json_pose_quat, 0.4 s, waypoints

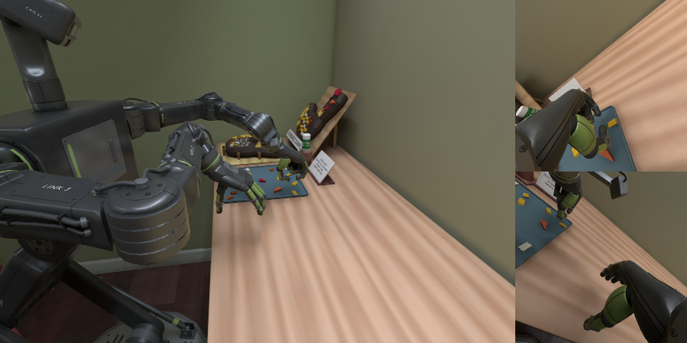R 400 71 87, -1 0 -100, 98 20 -1, 88, tips 15 -5 124, 21 98 125, 4 98 126, -12 99 122, -28 99 105. L 536 298 54, -1 1 -100, -93 -36 0, 9, tips 18 -30 106, 18 -64 108, 6 -43 74, -10 -40 66, -22 -39 59. Base. Camera 538 -524 461, -13 90 -41, 99 13 -4
{"right": {"position": [0.400, 0.071, 0.087], "rotation": [0.002, -0.633, -0.774, 0.003], "gripper": 0.088, "thumb": [0.015, -0.005, 0.124], "index": [0.021, 0.098, 0.125], "middle": [0.004, 0.098, 0.126], "ring": [-0.012, 0.099, 0.122], "little": [-0.028, 0.099, 0.105]}, "left": {"position": [0.536, 0.298, 0.054], "rotation": [0.004, -0.823, 0.568, 0.006], "gripper": 0.009, "thumb": [0.018, -0.030, 0.106], "index": [0.018, -0.064, 0.108], "middle": [0.006, -0.043, 0.074], "ring": [-0.010, -0.040, 0.066], "little": [-0.022, -0.039, 0.059]}, "base": [0.000, 0.000, 0.000]}

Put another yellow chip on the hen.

{"right": {"position": [0.401, 0.070, 0.087], "middle": [0.004, 0.099, 0.125], "little": [-0.028, 0.100, 0.105]}, "left": {"position": [0.541, 0.301, 0.001], "rotation": [0.002, -0.810, 0.586, 0.007], "middle": [0.007, -0.043, 0.074], "ring": [-0.010, -0.040, 0.065], "little": [-0.021, -0.039, 0.060]}}
